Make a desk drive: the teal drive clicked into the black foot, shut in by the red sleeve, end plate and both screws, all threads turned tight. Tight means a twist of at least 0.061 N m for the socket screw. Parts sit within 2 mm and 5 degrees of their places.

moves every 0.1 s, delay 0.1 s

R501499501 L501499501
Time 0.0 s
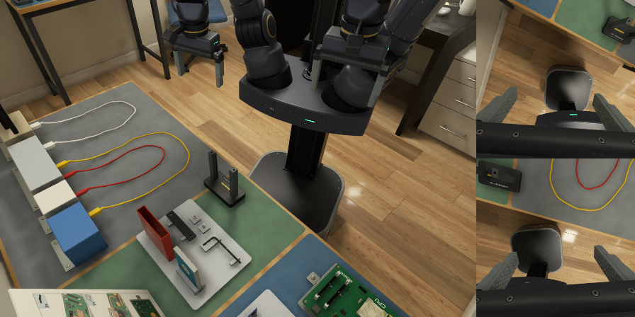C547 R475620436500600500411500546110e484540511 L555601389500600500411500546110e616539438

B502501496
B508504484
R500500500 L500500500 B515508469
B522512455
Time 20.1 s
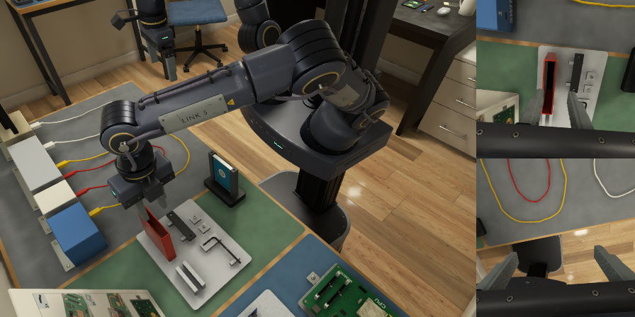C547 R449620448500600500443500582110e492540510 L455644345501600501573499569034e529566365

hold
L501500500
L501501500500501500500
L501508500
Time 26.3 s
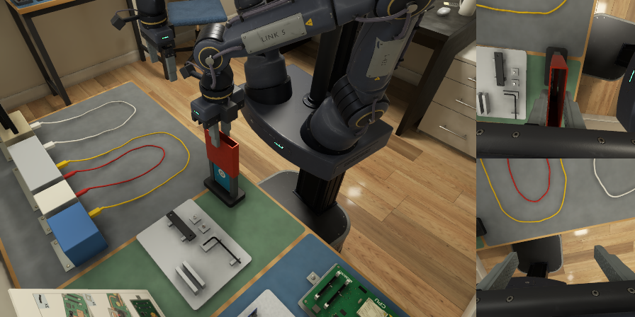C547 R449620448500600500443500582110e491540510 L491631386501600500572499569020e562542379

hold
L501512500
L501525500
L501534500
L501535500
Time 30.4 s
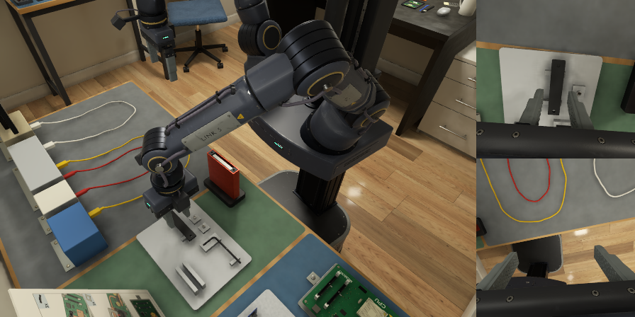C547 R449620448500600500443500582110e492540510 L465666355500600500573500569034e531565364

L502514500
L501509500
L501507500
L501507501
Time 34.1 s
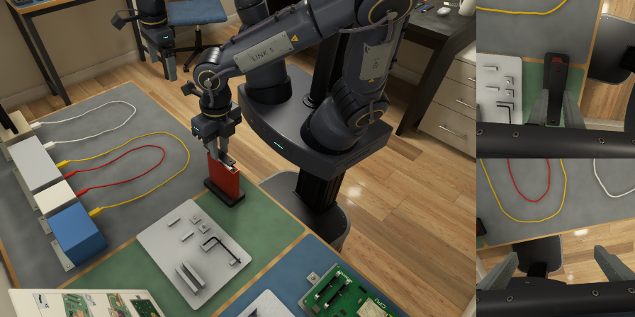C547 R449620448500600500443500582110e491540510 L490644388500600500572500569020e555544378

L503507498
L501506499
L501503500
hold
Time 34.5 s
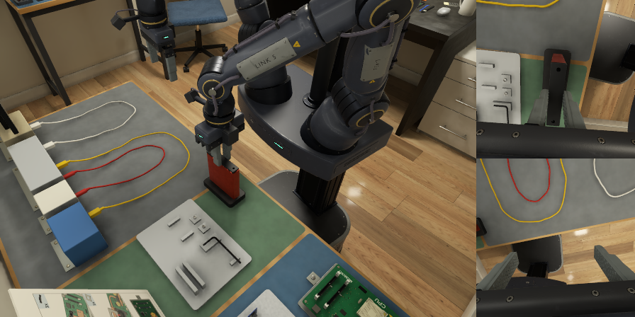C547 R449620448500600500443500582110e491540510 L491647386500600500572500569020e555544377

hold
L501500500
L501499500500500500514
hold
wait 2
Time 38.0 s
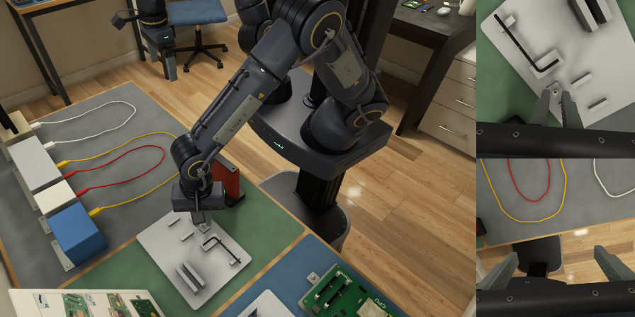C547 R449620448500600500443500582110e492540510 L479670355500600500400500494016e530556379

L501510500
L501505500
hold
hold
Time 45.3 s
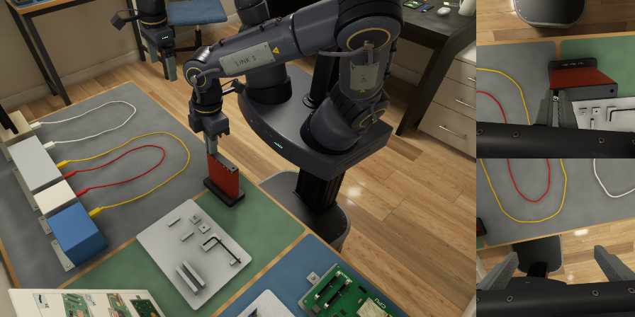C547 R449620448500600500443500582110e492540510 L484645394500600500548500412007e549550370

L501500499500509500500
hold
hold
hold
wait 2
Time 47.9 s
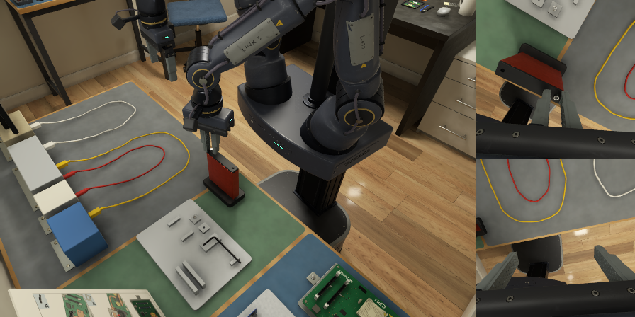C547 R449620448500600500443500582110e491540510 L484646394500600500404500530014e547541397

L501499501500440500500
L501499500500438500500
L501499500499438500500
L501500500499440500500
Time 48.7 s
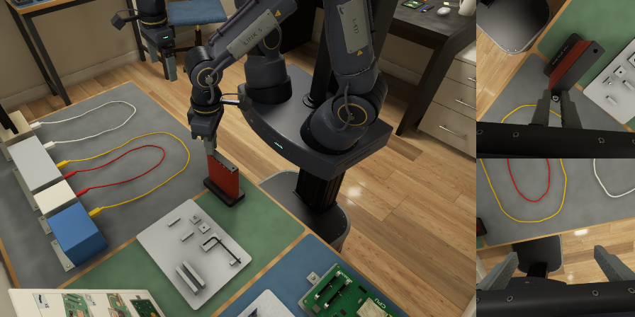C547 R449620448500600500443500582110e491540510 L484645394501600500486500401014e543541414

L501500500500516500500
L501500500500544500500
L502500500500559501500
L502500500500562501500
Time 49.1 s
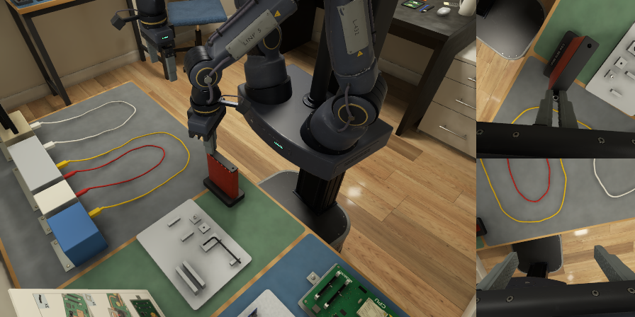C547 R449620448500600500443500582110e491540510 L483645394500600500455500411007e544540413

L502500500500561500500
L501500500500562499500
L501500500500561499500
L502500500500562500500
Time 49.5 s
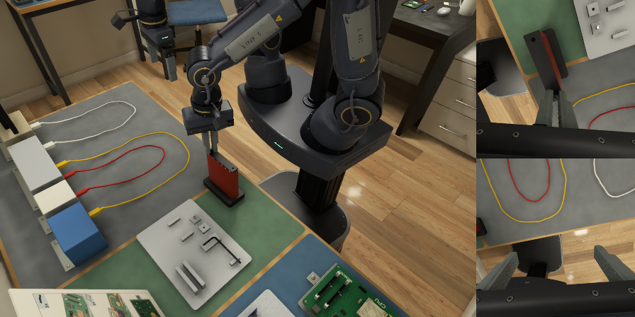C547 R449620448500600500443500582110e491540510 L483645394500600499402500480007e546540403

L502500500501561500500
L502500500501561499500
L501500500500561499500
L501500500500560500500
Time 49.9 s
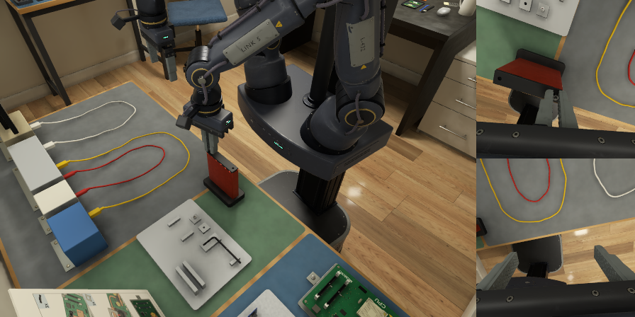C547 R449620448500600500443500582110e491540510 L484645394500600500423500564007e547541395

L501500500500561500500
L501500500500562500500
L501500500500562500500
L501500500500561500500
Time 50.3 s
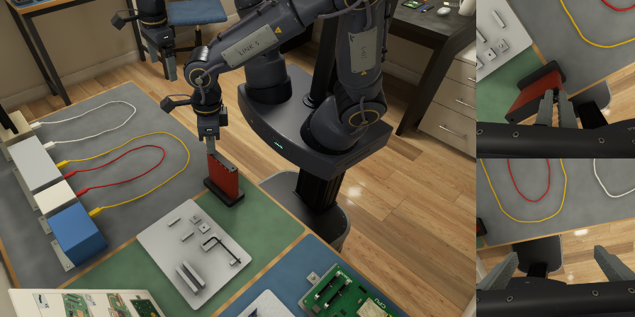C547 R449620448500600500443500582110e491540510 L484645394500600500501500600007e548542388

L501500500500562500500
L501500500500562500500
L501500500500560500500
L501500500500560500500
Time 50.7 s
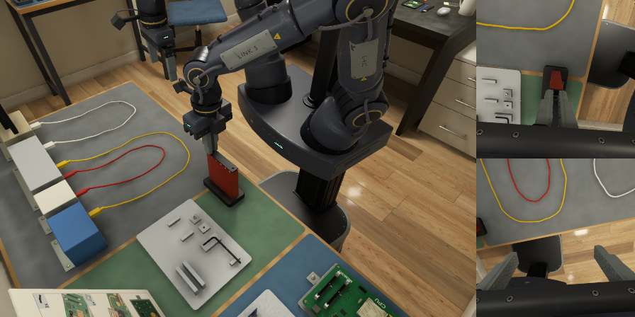C547 R449620448500600500443500582110e491540510 L484645394500600500578500562007e548544382

L501500500500562500500
L501500500500561500500
L501500500500562500500
L501500500500562500500
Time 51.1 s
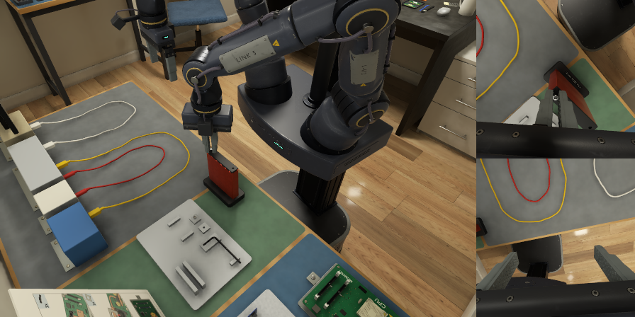C547 R449620448500600500443500582110e491540510 L484645394500600500598500478007e549547376

L501500500500561500500
L501500500500558500510
L501500500500542500507
L501500500500524500500
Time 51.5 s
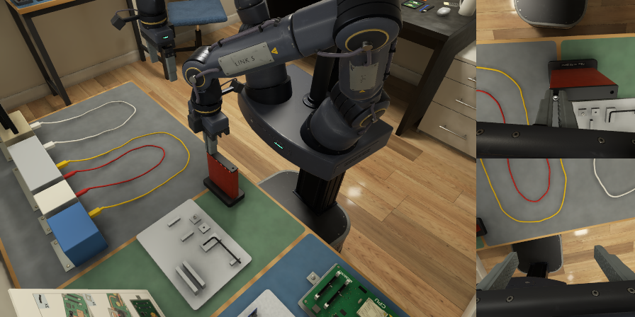C547 R449620448500600500443500582110e491540510 L484646394500600500548500412007e549550370

L501500500500509500500
hold
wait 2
L501499500
hold
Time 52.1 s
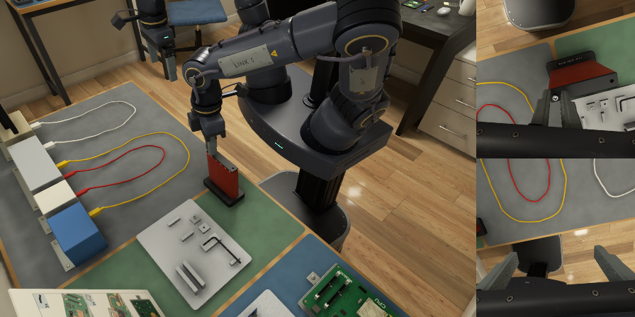C547 R449620448500600500443500582110e491540510 L484646394500600500537500407014e548551369

hold
L501499500500475500500
L501499501500450500500
L501499501500439501500
L501500501500438501500
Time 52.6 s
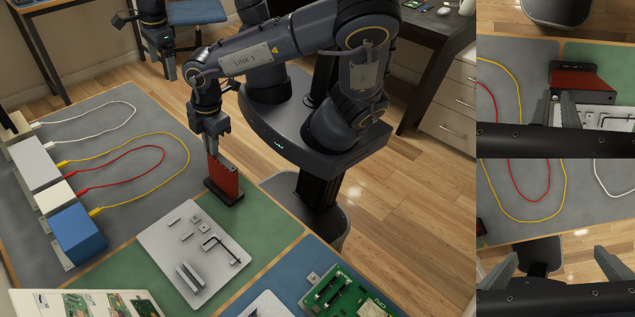C547 R449620448500600500443500582110e491540510 L484646394500600500574500432014e549550371

L501500500500438500500
L501499500500438500500
L501499500500439500500
L501499501500439500500
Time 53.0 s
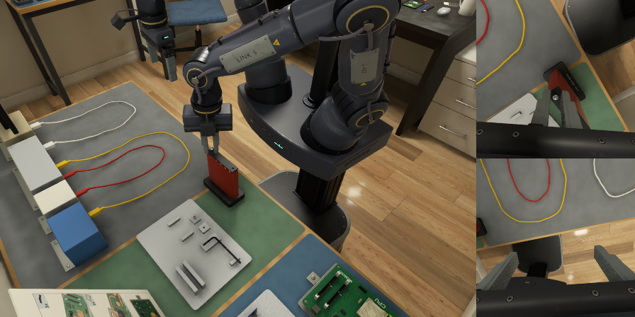C547 R449620448500600500443500582110e491540510 L484646394500600500599500515014e549547377

L501499500500439500500e499493517
L501499500500438500500
L501499500500439500500
L501500500500439500500
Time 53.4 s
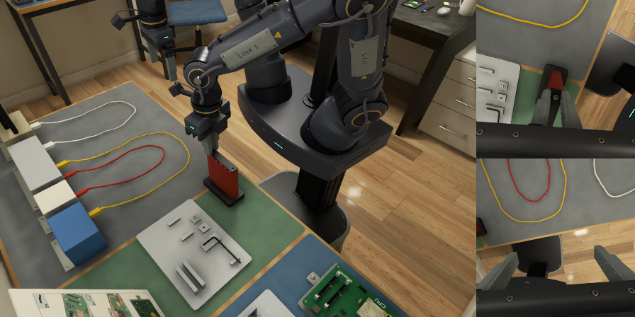C547 R449620448500600500443500582110e491540510 L484646394500600500551500586014e548544384

L501500500500438500500
L501500501500438500500
L501499501499438500500
L501499500499438500500
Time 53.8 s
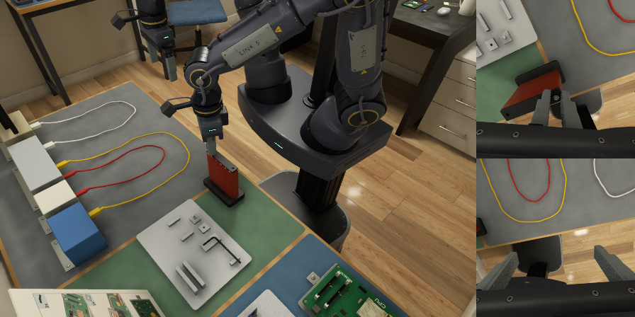C547 R449620448500600500443500582110e491540510 L484646394500600500464500593014e548542389

L501499500500439501500
L501500500500438501500
L502500501500439500500
L501499501500440500500
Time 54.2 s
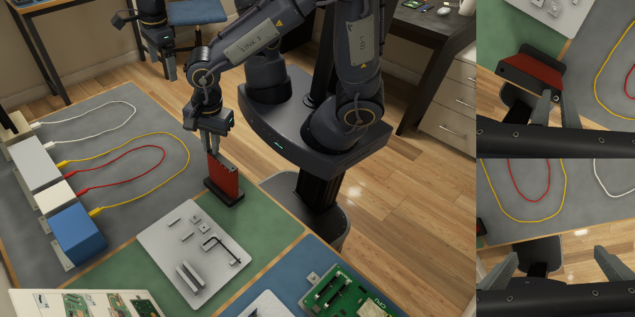C547 R449620448500600500443500582110e491540510 L484646394500600500405500530014e547541397

L501499500500439500500
L501499500500439500500
L501500500500439500500
L501500500500439501500
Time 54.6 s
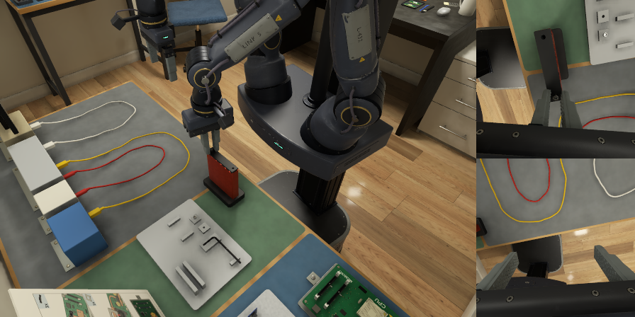C547 R449620448500600500443500582110e491540510 L484646394501600500417501444014e545540404

L501500500500440501500
L501499500500442500486
L501499500500458500500
L501499500499481500500
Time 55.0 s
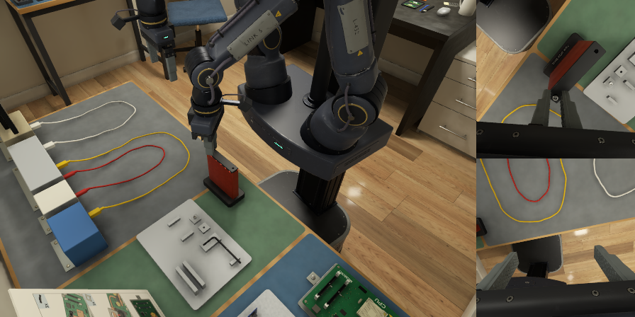C547 R449620448500600500443500582110e491540510 L483645394500600500486500401014e544540414

L502500500500516500500
L502500500500545500500
L502500500500559500500
L502500500500562500500
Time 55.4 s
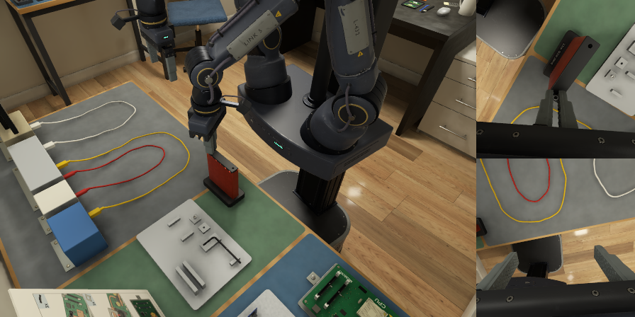C547 R449620448500600500443500582110e491540510 L483645394500600500455500411007e544540412

L502500500500562500500
L502500500500561500500
L502500500500560499500
L501500500500561499500
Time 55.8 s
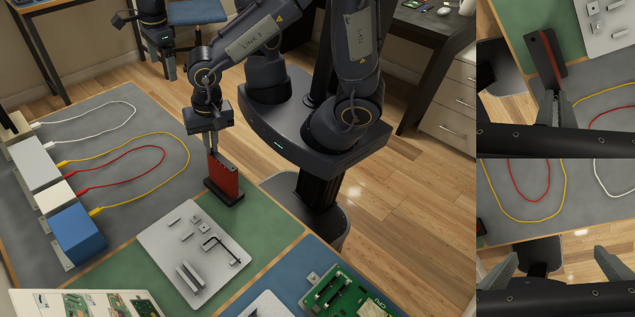C547 R449620448500600500443500582110e491540510 L483646394500600500402500480007e546540403

L501500500500561500500
L501500500500561500500
L501500500500561500500
L501500500500561499500
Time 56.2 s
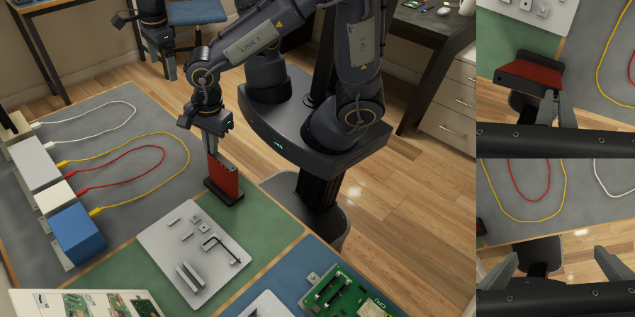C547 R449620448500600500443500582110e491540510 L484646394500600500423500564007e547541395

L501500500500561499500
L501500500500561500500
L501500500500561500500
L501500500500562500500
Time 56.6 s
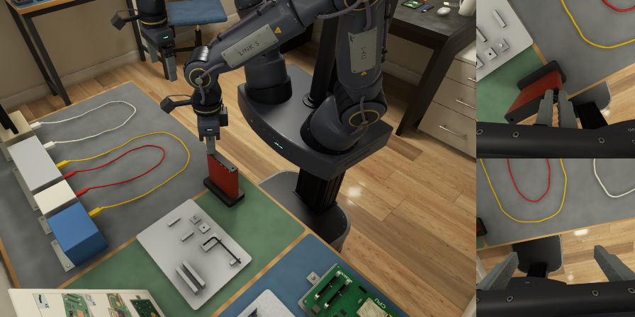C547 R449620448500600500443500582110e491540510 L484646394500600500501500600007e548542388

L501500500500561500500
L501500500500561500500
L501500500500560500500
L501500500500561500500
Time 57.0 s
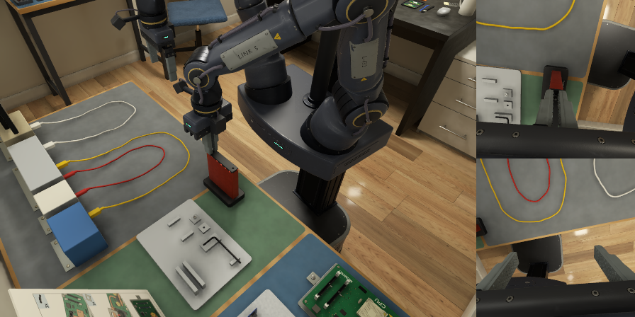C547 R449620448500600500443500582110e491540510 L484646394500600500578500562007e548545382

L501500500500561500500
L501500500500561500500
L501500500500561500500
L501500500500562500500
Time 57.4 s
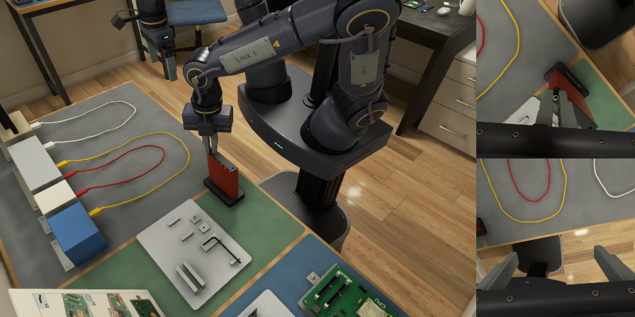C547 R449620448500600500443500582110e491540510 L484646394500600500598500478007e549547376

L501500500500561500500
L501500500500558500510
L501500500500541500507
L501500500500523500500e500502498
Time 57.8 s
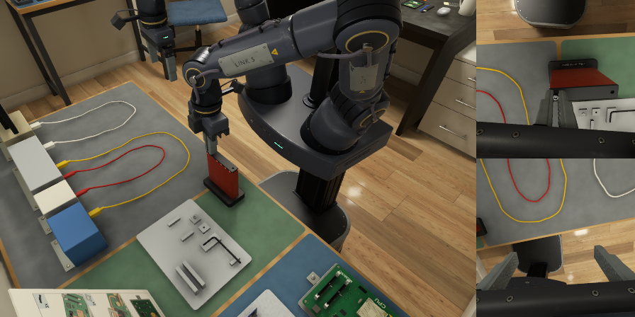C547 R449620448500600500443500582110e492540510 L483646394500600500548500413007e549551370

L501500500500509500500
hold
hold
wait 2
L501499501500475500500
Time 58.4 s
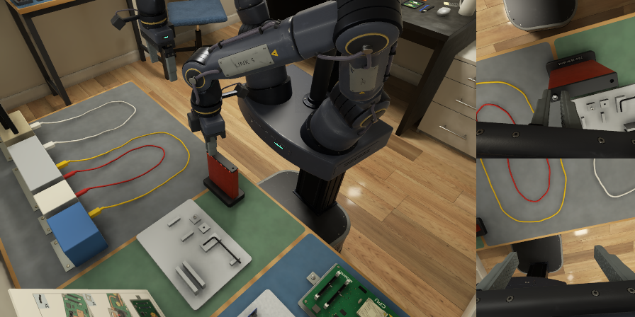C547 R449620448500600500443500582110e492540510 L483646394500600500537500407014e549551369

L501499501500451500500
L501499500500439500500
L501499500500440500500
L501499500500439500500
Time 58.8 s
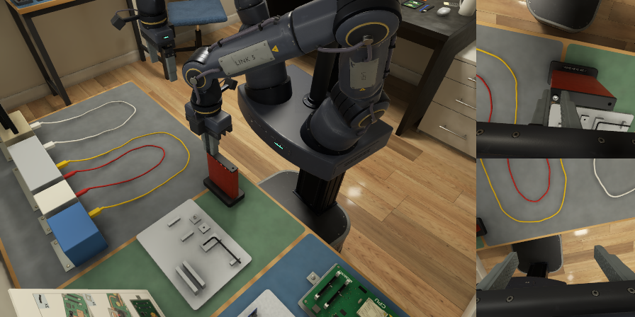C547 R449620448500600500443500582110e492540510 L484646394500600500581500441014e549549373

L501500501500438500500
L501500501499439500500
L501499500499440500500
L501499500500439500500
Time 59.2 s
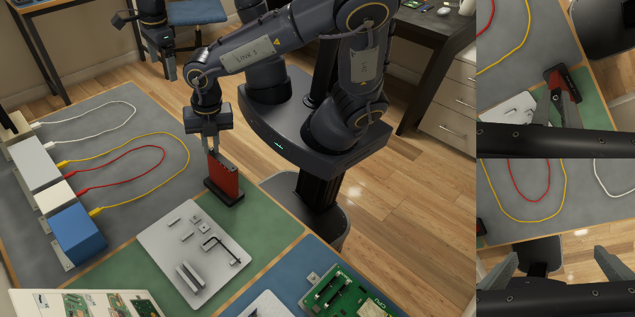C547 R449620448500600500443500582110e492540510 L484646394500600500596500526014e548546379

L501499500500439500500
L501499500500438500500
L501500500500439501500
L501500500500440500500
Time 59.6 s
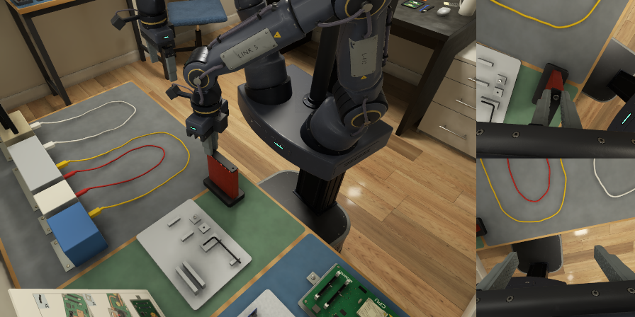C547 R449620448500600500443500582110e492540510 L484646394500600500539500592014e548544385

L501499501500439500500
L501499501500438500500
L502500501500439500500
L501500500500438500500
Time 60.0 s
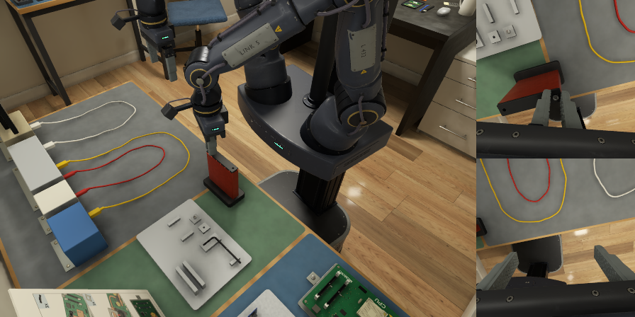C547 R449620448500600500443500582110e491540510 L484646394500600500454500589014e548542391

L501499500500438500500
L501499500500439500500
L501500500500440500500
L501500500500438500500
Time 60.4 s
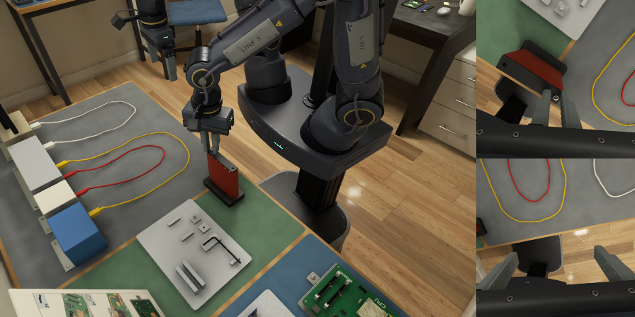C547 R449620448500600500443500582110e491540510 L484646394500600500402500520014e547541398

L501499500500439500500
L501500500499439500500e495499525
L501500501499439500500
L501499501500440500500
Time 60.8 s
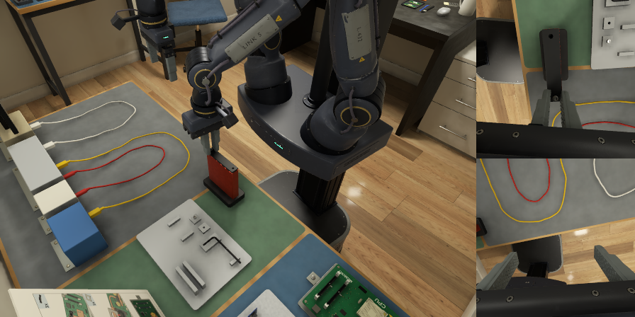C547 R449620448500600500443500582110e491540510 L484646394500600500424500435014e545540407

L502499500500442500486
L501500500500460500500
L501500500500482500500
L501500500500516500500
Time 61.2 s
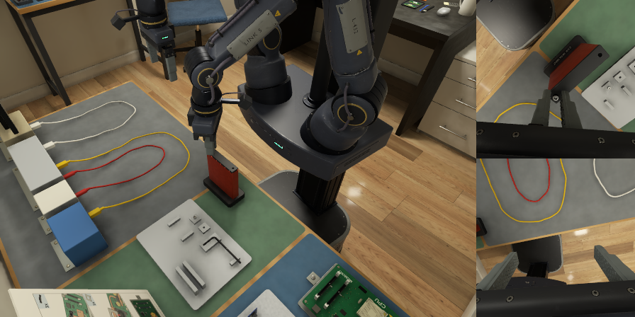C547 R449620448500600500443500582110e491540510 L484646394500600500490500400014e543541416

L501500500500545501500
L501500500500558501500
L501500500500562500500
L501500500500562500500
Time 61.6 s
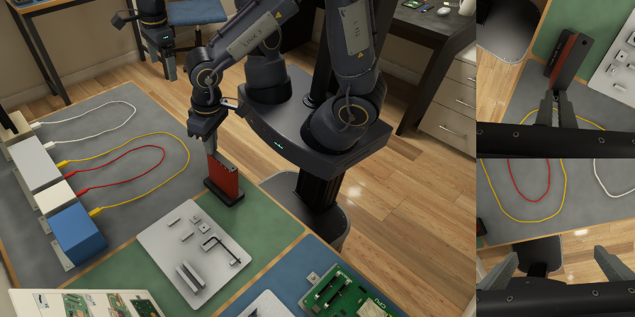C547 R449620448500600500443500582110e491540510 L484646394500600500446500416007e544540410

L501500500500561500500
L501500500500561500500
L501500500500561500500
L501500500500561500500
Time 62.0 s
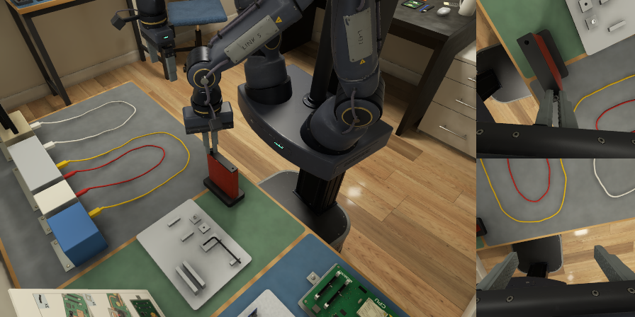C547 R449620448500600500443500582110e491540510 L483646394500600500400500491007e546540401

L501500500500561500500
L502500500500560500500
L502500500500561499500
L502500500500561499500
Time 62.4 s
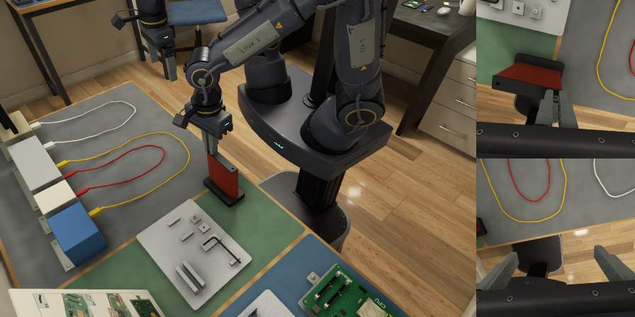C547 R449620448500600500443500582110e491540510 L483646394500600500430500571007e547541393

L501500500500561500500
L501500500500562500500
L501500500500561500500
L501500500500562500500
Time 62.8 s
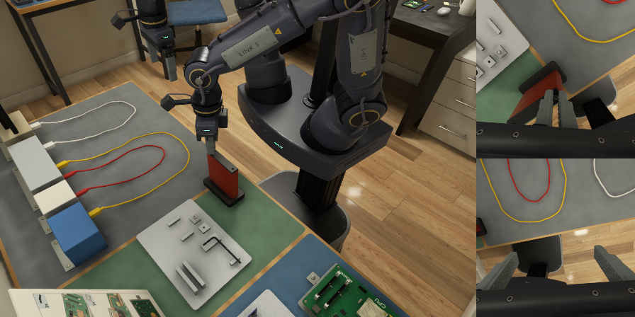C547 R449620448500600500443500582110e492540510 L483646394500600500511500599007e548543386

L501500500500562500500
L501500500500561500500
L501500500500561500500
L501500500500562500500
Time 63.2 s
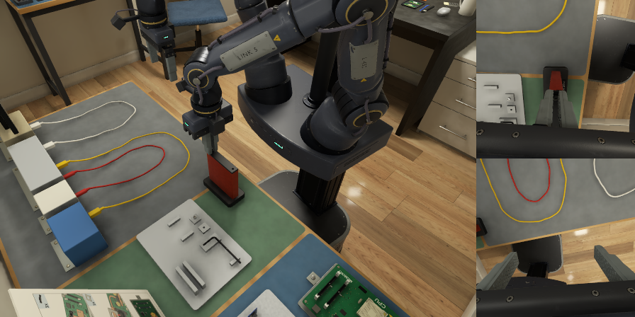C547 R449620448500600500443500582110e492540510 L484646394500600500584500554007e548545380

L501500500500562500500
L501500500500562500500
L501500500500561500500
L501500500500560500500
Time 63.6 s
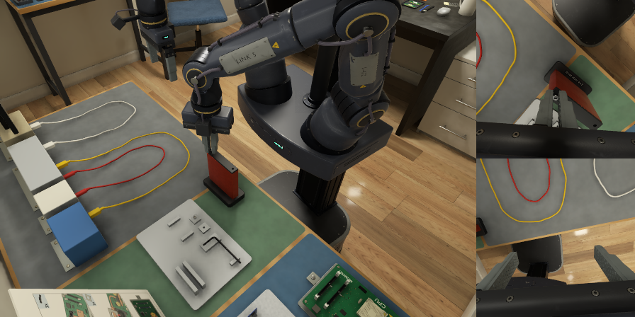C547 R449620448500600500443500582110e492540510 L484646394500600500594500466007e549548374

L501500500500558500510
L501500500500542500507
L501500500500523500500
L501500500500509500500
